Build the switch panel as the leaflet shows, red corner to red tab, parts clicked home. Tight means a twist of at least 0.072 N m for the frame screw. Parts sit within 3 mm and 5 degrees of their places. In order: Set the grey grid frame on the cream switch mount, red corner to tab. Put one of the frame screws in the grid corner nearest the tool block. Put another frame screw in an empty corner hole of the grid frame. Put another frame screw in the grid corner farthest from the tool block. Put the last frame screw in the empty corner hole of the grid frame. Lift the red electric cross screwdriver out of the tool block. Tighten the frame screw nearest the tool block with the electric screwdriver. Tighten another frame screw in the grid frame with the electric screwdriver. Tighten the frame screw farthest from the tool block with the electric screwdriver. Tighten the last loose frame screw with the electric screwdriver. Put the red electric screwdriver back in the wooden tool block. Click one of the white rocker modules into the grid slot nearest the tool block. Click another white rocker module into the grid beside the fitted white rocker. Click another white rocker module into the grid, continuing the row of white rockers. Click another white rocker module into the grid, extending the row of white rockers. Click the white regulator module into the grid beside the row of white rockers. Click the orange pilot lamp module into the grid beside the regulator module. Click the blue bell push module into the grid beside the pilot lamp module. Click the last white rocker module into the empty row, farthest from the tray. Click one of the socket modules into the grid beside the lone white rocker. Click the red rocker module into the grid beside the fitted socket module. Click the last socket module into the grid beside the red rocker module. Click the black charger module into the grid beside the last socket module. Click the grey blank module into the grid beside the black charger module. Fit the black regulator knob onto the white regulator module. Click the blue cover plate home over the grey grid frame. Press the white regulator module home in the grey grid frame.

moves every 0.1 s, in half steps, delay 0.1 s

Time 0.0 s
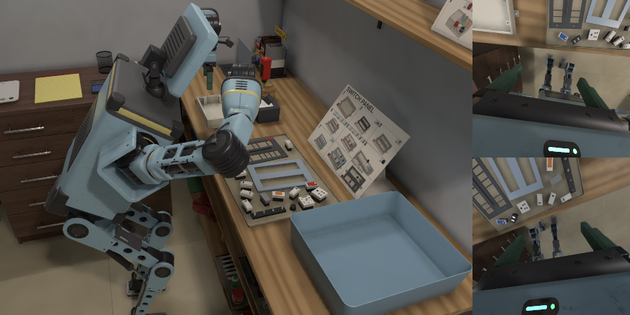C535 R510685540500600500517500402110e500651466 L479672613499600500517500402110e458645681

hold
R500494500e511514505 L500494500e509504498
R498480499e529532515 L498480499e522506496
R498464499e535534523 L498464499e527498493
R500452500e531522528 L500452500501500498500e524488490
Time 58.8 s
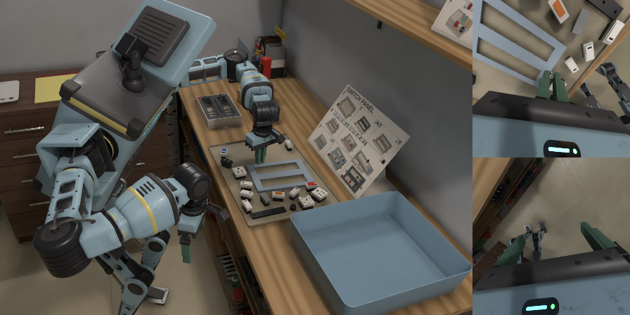C535 R480709443500600501480501402110e418664398 L530727562500600500417500445008e506662633

B495515500
B494519500
B493522500
B492526500
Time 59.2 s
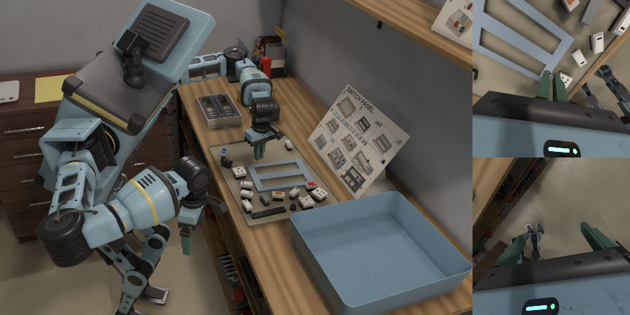C535 R479709450500600501480501402110e417664404 L530727569500600500417500445008e505662640

B491529500
B490531500
B489533500
L500500500 B489535500
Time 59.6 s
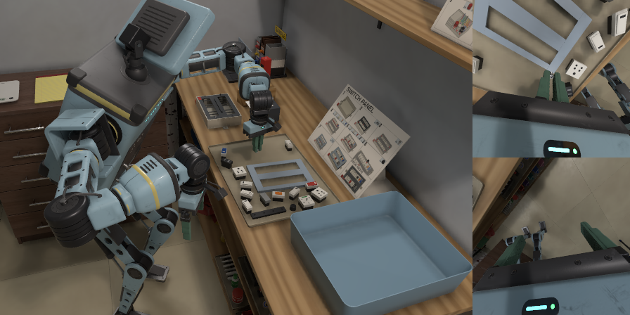C535 R478709464500600501480501402110e416664417 L528727583500600500417500445008e504662653

B489536499
B489537499
B488537500
B488537500
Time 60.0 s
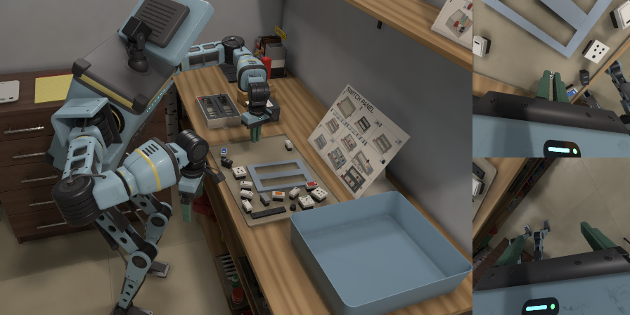C535 R476709481500600501479501402110e414664434 L527727600500600500417500445008e502662669

B488536500
B489535500
B490533500
B490531500
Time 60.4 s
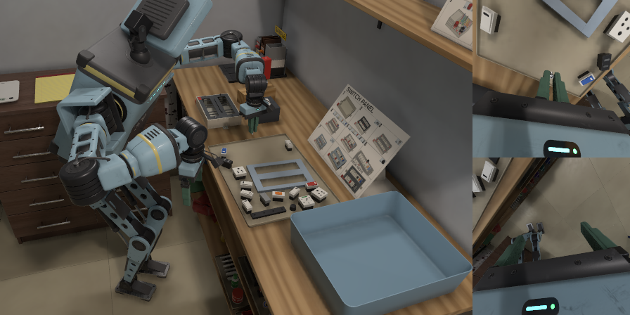C535 R474709498500600501479501402110e412664451 L525727616500600500417500445008e501662686

B491528500
B492525500
B493521500
B494518500
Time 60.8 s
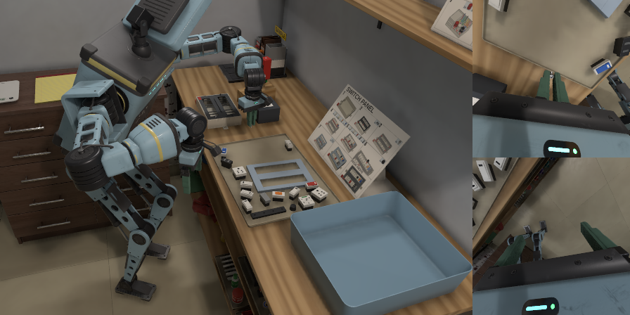C535 R473709510500600501479501402110e411664464 L524727629500600500417500445008e499662700

B496514500
B497510500
B498505500
hold
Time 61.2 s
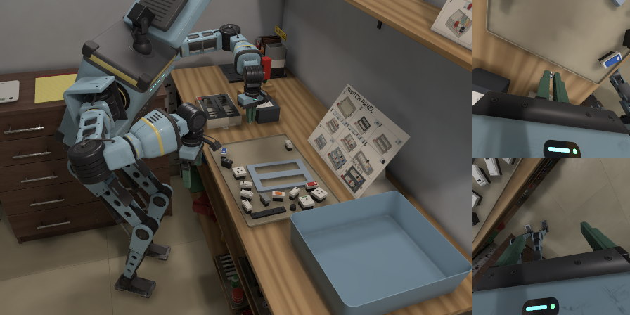C535 R472709516500600501479501402110e411664471 L523727635500600500417500445008e499662706

hold
hold
hold
hold
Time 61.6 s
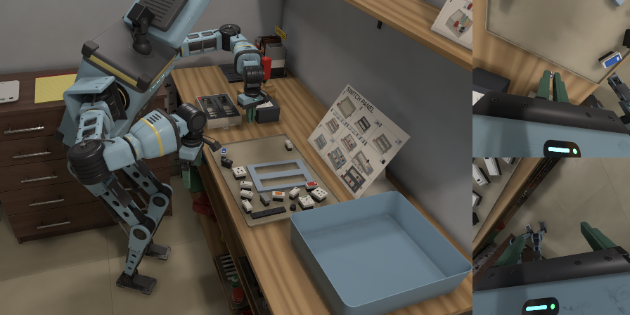C535 R472709516500600501479501402110e410664471 L523727635500600500417500445008e499662707

hold
hold
L494500511
L485498525500498500500
L474496548500492500500
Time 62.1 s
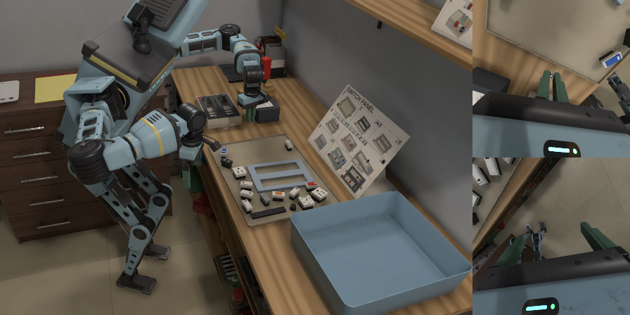C535 R472709516500600501479501402110e410664471 L523727636500600500417500445008e498662708

L462494567500486500500
L450496590500482500500
L443498602500480500500
L442508601501480501500e425506592
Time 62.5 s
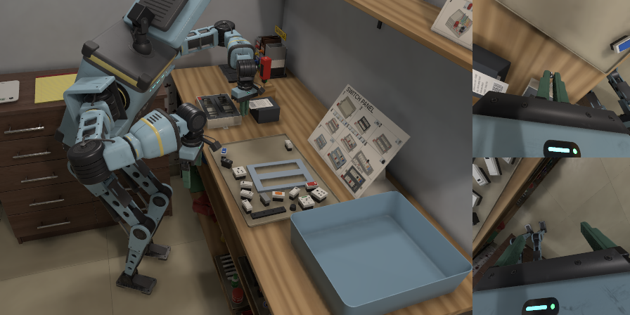C535 R472709516500600501479501402110e410664471 L515726650501600500422501437008e490662722

L448520590501482501500e428510575
L464536563501488501500
L481548535501492501500
L494542514
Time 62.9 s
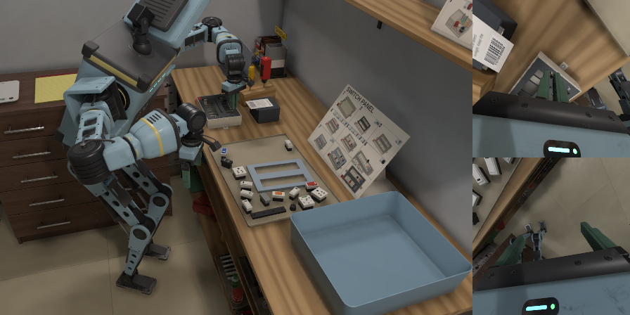C535 R472709516500600501479501402110e410664471 L504730669500600500431500428008e476665739

L497532503
L500518500
L500506500
hold
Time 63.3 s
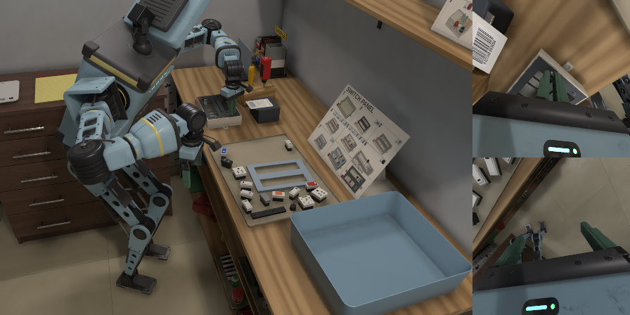C535 R472709516500600501479501402110e410664471 L503738671500600501432500426008e475668740

hold
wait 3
L500500503499500499500
L498504507
L500508506
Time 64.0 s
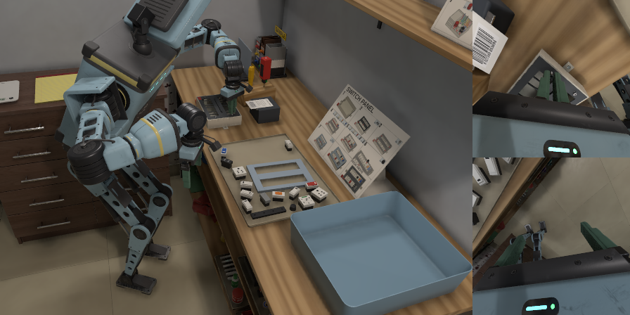C535 R472709516500600501479501402110e410664471 L503738671501600500432500427008e474668741

L500510503
L500512500
L499512499
L499510499
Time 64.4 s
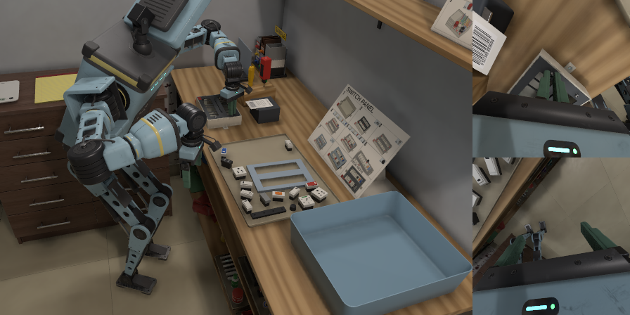C535 R472709516500600501479501402110e410664471 L503740672501600500432500427008e474669741

L500506500499500501500
hold
hold
L499500499500500500511
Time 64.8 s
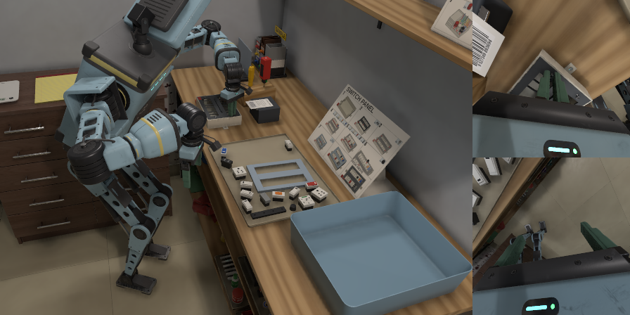C535 R472709516500600501479501402110e410664471 L503741672500600500432500426008e474670741

hold
hold
hold
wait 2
L500490500
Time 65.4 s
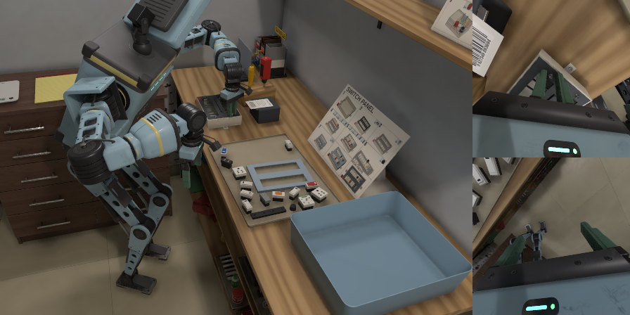C535 R472709516500600501479501402110e410664471 L503741672500600500432500426019e474670741

L500476500
L501452501500496500500
L507432504500488500537e493472504
L518412510500476500500
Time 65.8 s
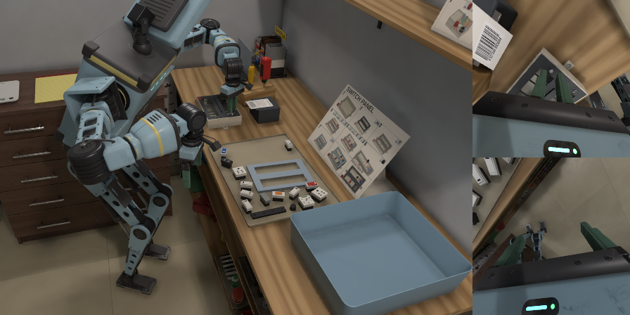C535 R472709516500600501479501402110e410664471 L503733672500600500434500425019e473668742

L532400519500464500500
L550402532500458500500
L566412542500458500500
L578430549500458503500
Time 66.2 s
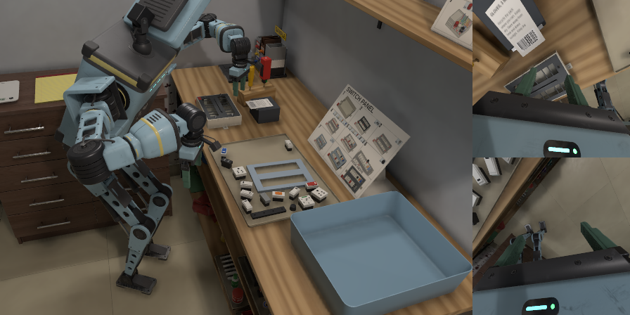C535 R472709516500600501479501402110e410664471 L512712677501600499457500410056e471662743

L588446557501458501500e516480485
L589456567501456499500e514482486
L582464576501456499500e507484490
L568468590500458500500
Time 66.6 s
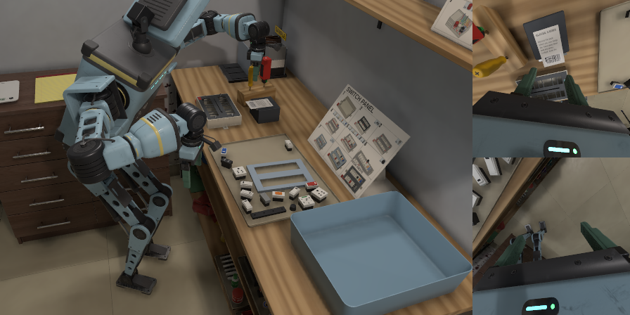C535 R472709516500600501479501402110e410664471 L531700690500600499489499401056e473657740

L552466603501458499500
L538464611501458499500
L528468615501458499500
L519470612501458499500e491488506
